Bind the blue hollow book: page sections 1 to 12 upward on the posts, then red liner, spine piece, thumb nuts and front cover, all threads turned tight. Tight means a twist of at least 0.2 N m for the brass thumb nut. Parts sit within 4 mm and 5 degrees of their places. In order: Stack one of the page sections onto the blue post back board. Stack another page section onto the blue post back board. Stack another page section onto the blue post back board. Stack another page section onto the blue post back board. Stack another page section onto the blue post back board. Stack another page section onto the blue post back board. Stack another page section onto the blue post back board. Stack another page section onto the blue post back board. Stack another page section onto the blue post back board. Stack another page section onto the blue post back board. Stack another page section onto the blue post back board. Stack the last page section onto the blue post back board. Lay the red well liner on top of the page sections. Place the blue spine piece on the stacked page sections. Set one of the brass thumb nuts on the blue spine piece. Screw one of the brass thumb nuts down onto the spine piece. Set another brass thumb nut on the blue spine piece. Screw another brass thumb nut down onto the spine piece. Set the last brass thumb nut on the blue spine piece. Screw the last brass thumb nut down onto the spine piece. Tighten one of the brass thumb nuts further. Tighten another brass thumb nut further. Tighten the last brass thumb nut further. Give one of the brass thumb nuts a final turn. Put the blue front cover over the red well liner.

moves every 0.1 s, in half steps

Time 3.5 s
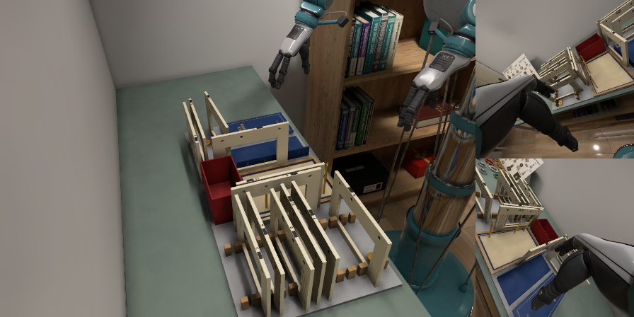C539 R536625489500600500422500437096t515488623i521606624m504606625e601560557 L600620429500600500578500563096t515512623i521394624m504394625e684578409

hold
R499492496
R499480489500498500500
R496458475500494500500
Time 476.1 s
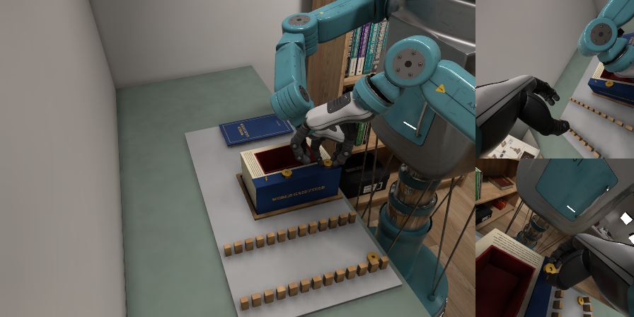C539 R554656433500600501600500508017t514531623i523564625m506563624e542599495 L539611384500600500599500484046t515484624i524423625m507423625e617593341

R502500501500548500500t503519494i499490497m500493498
R502500501500574500500i499489497e473502573
R502500501500594500500t503516495i499491497m500494498
R502498501500600500500t504519494i498490497
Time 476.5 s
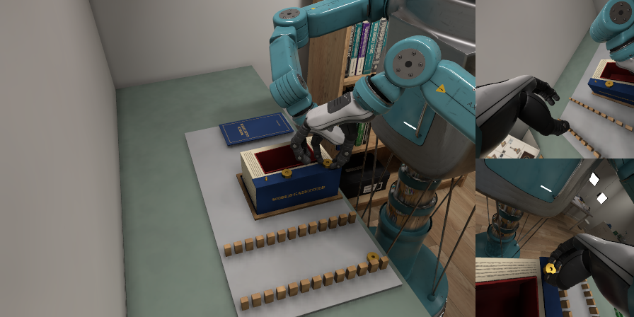C539 R554656433500600501588501453017t514530624i524562625m506562624e537599509 L539611384500600500599500484046t515484624i524423625m507423625e617593341

R502498501498596499500e482476580
R502500501498588499500i498491497
R502498501498580499500
R502498501498570499500
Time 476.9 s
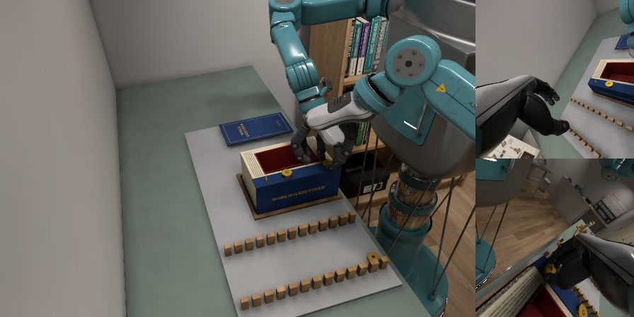C539 R554656434500600501544501410017t514530624i524563625m506562624e534593522 L539611384500600500599500484046t515484624i524423625m507423625e617593341

R502500501499560498500
R502500501501554498500
R502500501500552500500
R502500501500554500500
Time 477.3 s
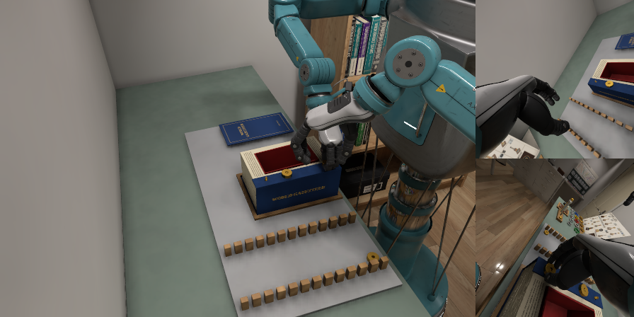C539 R554656434501600500506500400017t513531624i524563625m506562624e534588525 L539611384500600500599500484046t515484624i524423625m507423625e617593341

R502500501500558500500
R502500501500564500500
R502500499499572502500
R502500499499584502500t506518494i498490497m500493497e508532454
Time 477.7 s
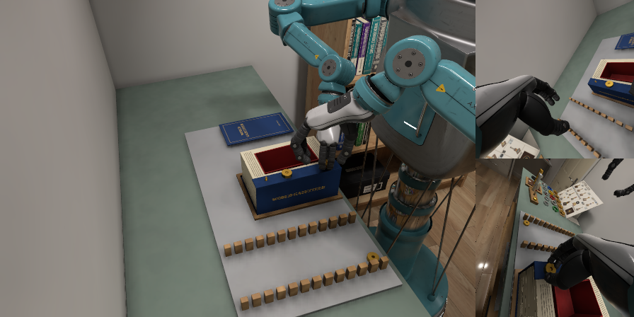C539 R554656434501600500458500409017t513531624i524563625m506563624e534594523 L539611384500600500599500484046t515484624i524423625m507423625e617593341

R501498498500596500500
R501498498500602500500e519532418
R501498498500602500500
R501498498501586502500
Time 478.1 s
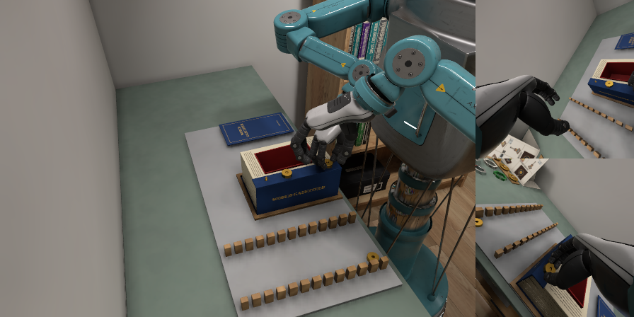C539 R554656434501600499409501459017t515531624i523563625m506562624e537601509 L539611384500600500599500484046t515484624i524423625m507423625e617593341

R501498498501566502500e522520440
R501498498499538502500
hold
hold
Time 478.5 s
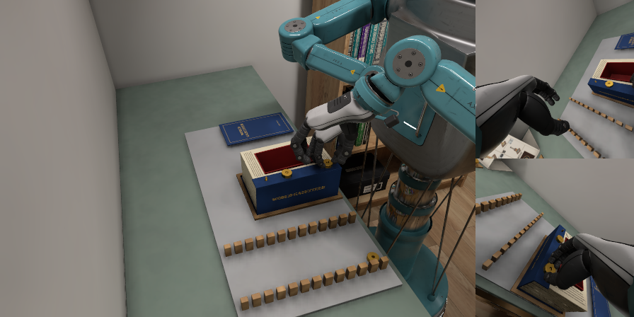C539 R554656434500600499402500481017t515531624i523563625m506562624e540604501 L539611384500600500599500484046t515484624i524423625m507423625e617593341

R501498498502498501500t503514496i499492498m499495498
R501498498502494501500t501505499i500497499m500498499
R501500498500482500500t500499500i500501500m500501500
R500500500500462500500t500499500i500501500
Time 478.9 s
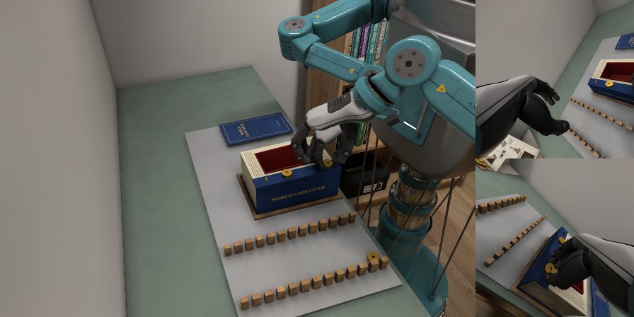C539 R554656434500600500403500475019t515530624i524564625m506563624e540604502 L539611384500600500599500484046t515484624i524423625m507423625e617593341

R500500500500432500500t500498500i500502500m500502500e476472558
R500500500500406500500t500498500i500502500m500502500
R500500500501396498500t500494500i500506500m500506500
R499500502501398498500t500493500m500507501e484466579
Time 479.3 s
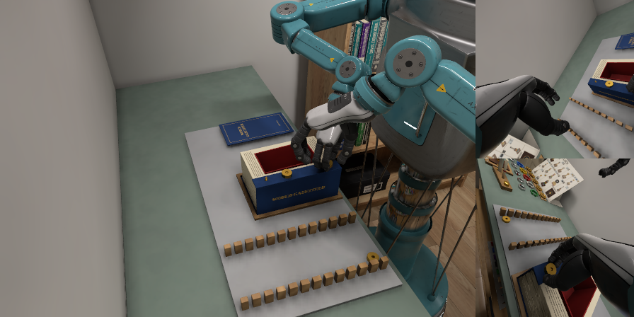C539 R555656434500600501442501418028t515525624i524569625m506568624e535598516 L539611384500600500599500484046t515484624i524423625m507423625e617593341

R499500502498408499500t500495500m500505501
R499500502498418499500
R498500499501428498500e496456513
R496500499501438498500
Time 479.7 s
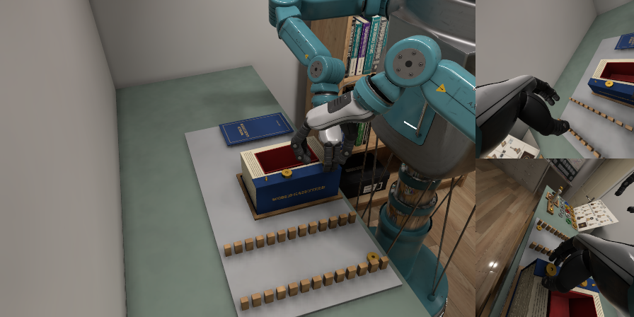C539 R555656434500600501497501400034t515522624i524571625m506571625e534589525 L539611384500600500599500484046t515484624i524423625m507423625e617593341

R498500499501442498500m500501500
R500500500500444500500
R498500499500440500500
R498500499500436500500
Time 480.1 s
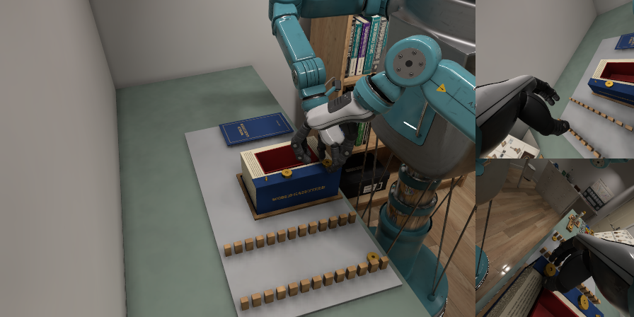C539 R554656434500600501539501408035t515522624i524571625m506572625e534587523 L539611384500600500599500484046t515484624i524423625m507423625e617593341

R500500500501426498500
R502500501501418498500
R502500499498410499500
R502500499498402499500e518522420
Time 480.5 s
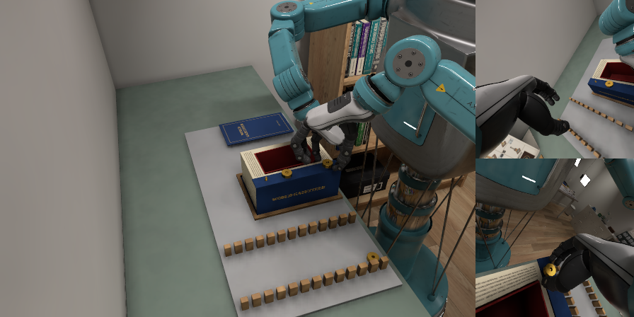C539 R554656434501600500585500447035t515522624i524571625m506572625e535597515 L539611384500600500599500484046t515484624i524423625m507423625e617593341

R500500500500396500500
R500500500501396502500
R501500498501416502500
R500500500501442502500t500502500i500497500m500498500
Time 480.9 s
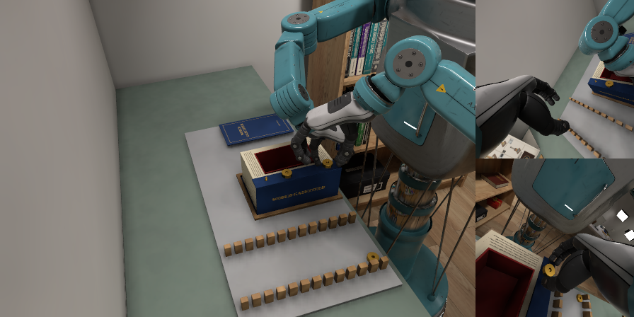C539 R555656433501600500599499511035t515522624i524571625m506572625e541598496 L539611384500600500599500484046t515484624i524423625m507423625e617593341

R499502502501468502500t500508500i500492500m500492500e515506471
Rt500511500i500488500m500489500
Rt500511500i500492500m500489500
R500500500500502500500t500498500i500494500m500495500
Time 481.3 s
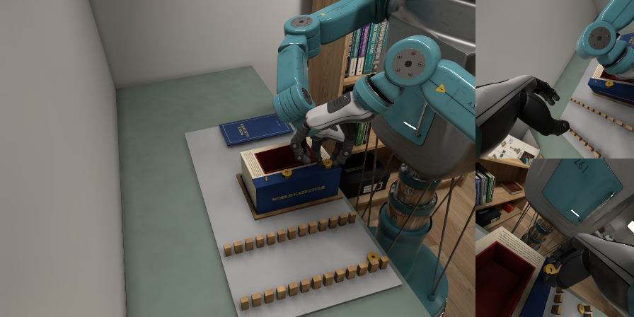C539 R554656434500600501598500520019t514528625i524562626m506562626e543599493 L539611384500600500599500484046t515484624i524423625m507423625e617593341

R501500498500504500500t501503499i500497499m500499499
R500500500500508500500t502512497i499493498m500496498
R498500499500526500500t502521494i498491497m500493497
R498500499500548500500t502522493i498489496m500492496
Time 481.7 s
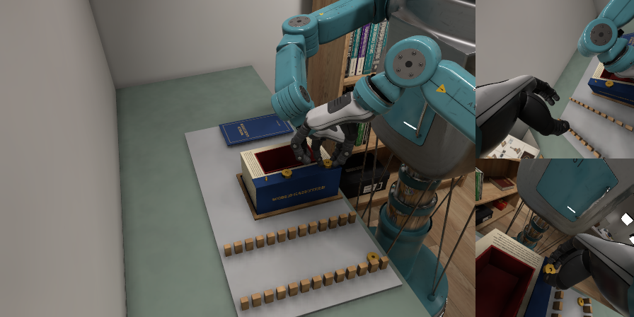C539 R554656433500600501599500511018t514529624i524561626m506561625e542600495 L539611384500600500599500484046t515484624i524423625m507423625e617593341

R500500500499574502500t503522493i498488496m499491496
R500500500500592500500e470500591
R499500502498598499500
R499500502498596499500i497488496
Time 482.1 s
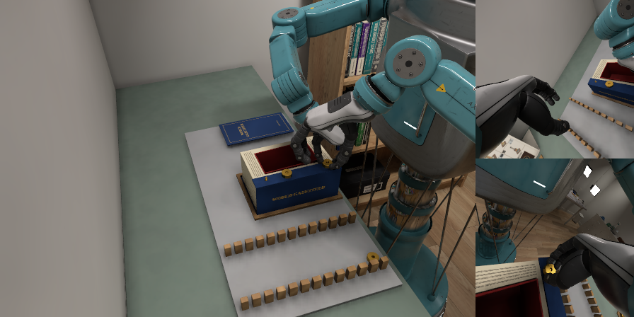C539 R554656433500600501583501444016t513530624i525561626m506561625e536600512 L539611384500600500599500484046t515484624i524423625m507423625e617593341

R500500500500590500500
R500500500501582498500e490468553
R499500502498572499500
R499500502498564499500
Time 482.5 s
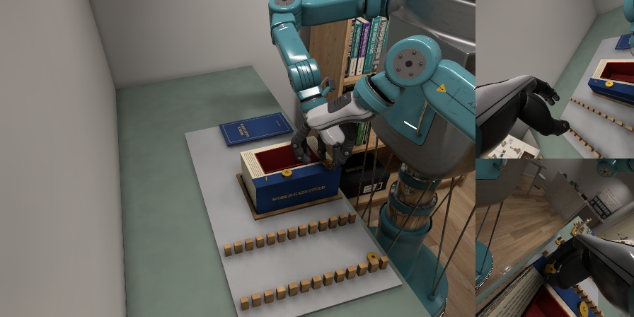C539 R554656433500600500539500408016t513530624i524561626m506561625e534595524 L539611384500600500599500484046t515484624i524423625m507423625e617593341

R499500502500558500500
R500500500500556500500
R500500500500556500500
R501500502500558500500
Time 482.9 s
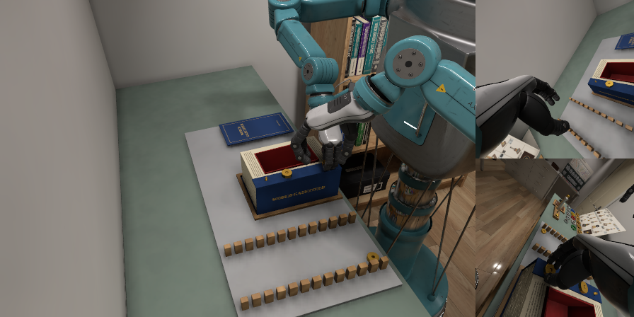C539 R554656433501600500499500400016t513530624i524561626m506561625e534592526 L539611384500600500599500484046t515484624i524423625m507423625e617593341

R501500502502562501500
R500500500502570501500
R500500500500582500500t506521493i498487495e507532462
R500500500500592500500
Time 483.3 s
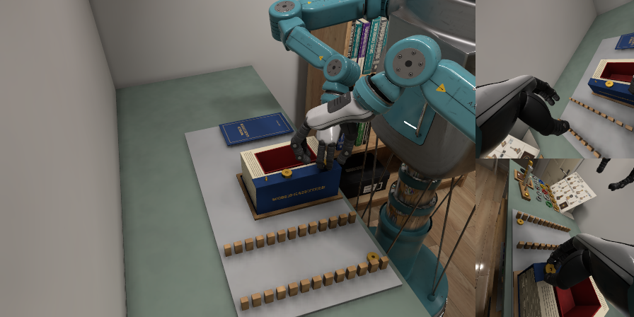C539 R554656434501600499447500415016t514530624i524561626m506561625e535598522 L539611384500600500599500484046t515484624i524423625m507423625e617593341

R502500501502598501500
R502500501502598501500e522532415
R502500501501584502500
R502498501501564502500
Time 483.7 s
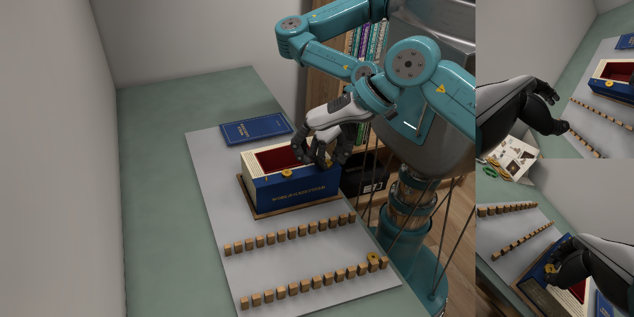C539 R554656434501600499407500464016t514530624i525561626m506561625e538605507 L539611384500600500599500484046t515484624i524423625m507423625e617593341

R502498501502538501500
hold
hold
Rt503516496i498489497m500493498
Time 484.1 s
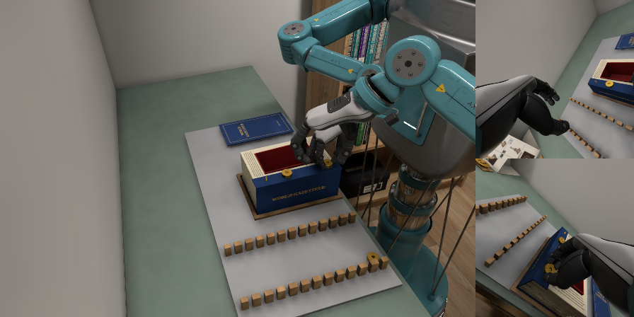C539 R554656434500600499403500474016t515530624i525562626m506561625e540607503 L539611384500600500599500484046t515484624i524423625m507423625e617593341

R502500501500494500500t501505499i499496499m500498499
R502500501500480500500t500499500i500501500m500501500
R500500500502462501500t500499500i500501500
R500500500502434501500t500498500i500501500m500502500e477470554
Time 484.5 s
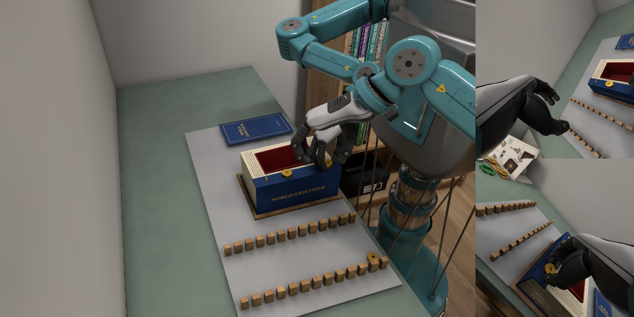C539 R554656434500600500408500461020t515528624i525564626m506563625e539606506 L539611384500600500599500484046t515484624i524423625m507423625e617593341

R500500500500410500500t500498500i500502500m500502500
R500500500498400499500t500495500i500507500m500506500
R500500500499402498500t500493500i499508500m500509500e485462571
R500500500501412498500t500495500i499506499m501507500
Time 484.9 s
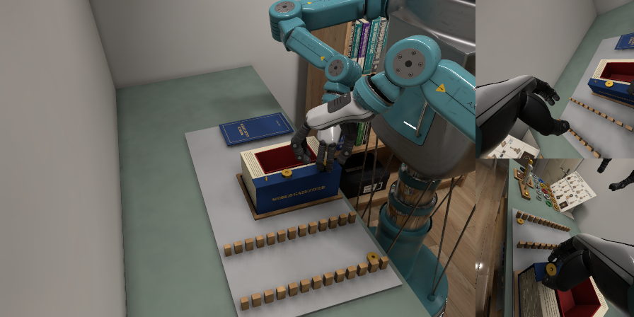C539 R555656434500600500461500408033t515523625i525571626m506571625e534598521 L539611384500600500599500484046t515484624i524423625m507423625e617593341

R498500499500422500500m501503500
R498500501498432499500
R498500501499438498500
R498498499501440498500
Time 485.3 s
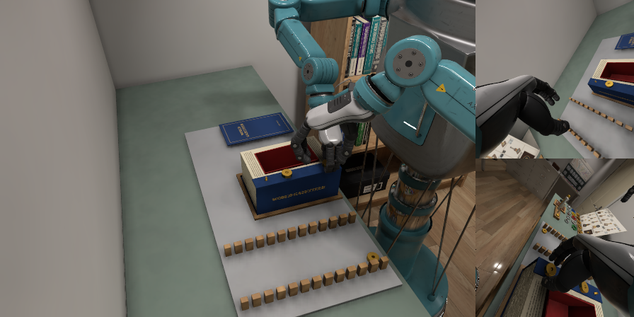C539 R554656434501600500510500401035t515521624i524572625m507572625e534591526 L539611384500600500599500484046t515484624i524423625m507423625e617593341

R499498498500440500500
R500500500500438500500
R500502500500432500500
R502500501500424500500
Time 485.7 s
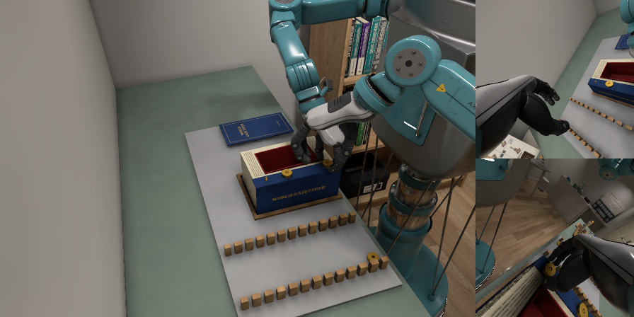C539 R554656434500600501548500413035t515521624i524572625m507572625e534593522 L539611384500600500599500484046t515484624i524423625m507423625e617593341

R502500501500418500500
R500500500500410500500
R501502498500404500500e519514416
R501500498500400500500
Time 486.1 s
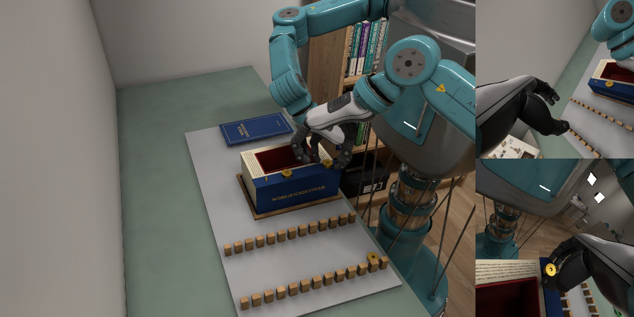C539 R554656434501600500595500468035t515522624i524572625m507572625e536599510 L539611384500600500599500484046t515484624i524423625m507423625e617593341

R500500500500400500500
R502500501501418502500
R500500500501442502500t500504500i500498500m500497500
R498500499501468502500t500509500i500492500m500492500e514488467
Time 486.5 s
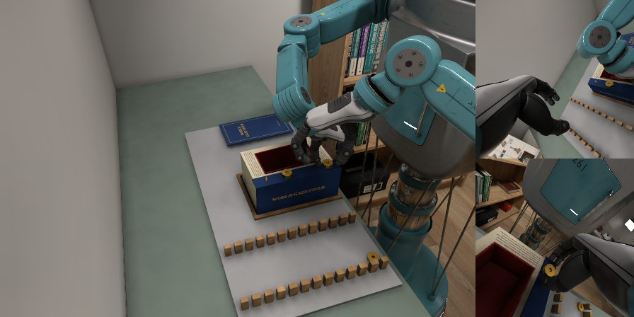C539 R555656434501600500598499520032t515523624i524571625m506570625e542599493 L539611384500600500599500484046t515484624i524423625m507423625e617593341

Rt500513500i500489500m500488500
Ri500489500m500490500
Rt501503498i499501499m500501499
R502502501500502500500t502511495i499500498m500499497
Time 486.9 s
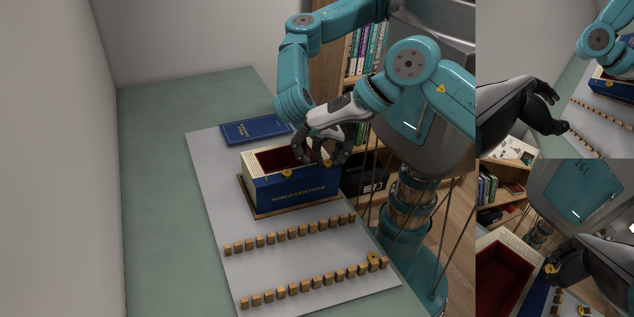C539 R554656433500600501597500522020t515528625i524564625m507563625e543598492 L539611384500600500599500484046t515484624i524423625m507423625e617593341

R500502500500508500500t502519493i498497497m499495496
R502500501500526500500t502519494i499495498
R504498501500548500500t502518495i499493499m499493498
R503500503500574500500
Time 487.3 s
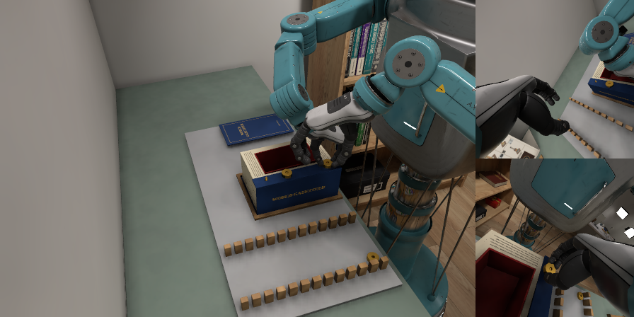C539 R554656433500600501600500497017t514530624i523564624m506562624e541599497 L539611384500600500599500484046t515484624i524423625m507423625e617593341

R502500501500592500500i499493498e468498591
R502500501500598500500t503518494
R502500501498596499500
R502500501498590499500e485478577
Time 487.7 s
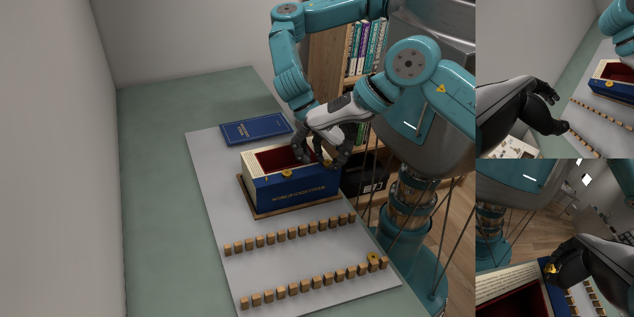C539 R554656434499600501575501434017t514531624i523563624m506562624e535598515 L539611384500600500599500484046t515484624i524423625m507423625e617593341

R502498501499582498500
R502498499499574498500
R502500499498568499500e495452522
R502500499500562500500
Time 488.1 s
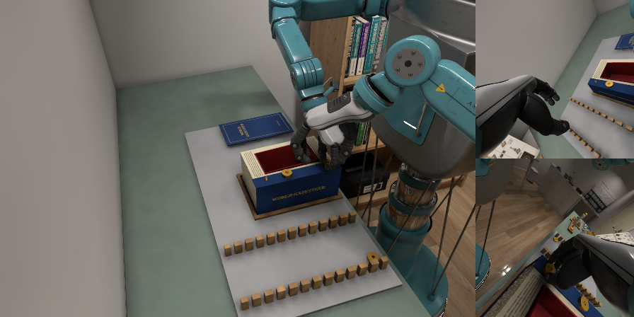C539 R554656434500600501531500405017t514531624i523564624m506562624e534590523 L539611384500600500599500484046t515484624i524423625m507423625e617593341

R502498499500558500500
R502500499500558500500
R502500499498560499500
R502500499498564499500
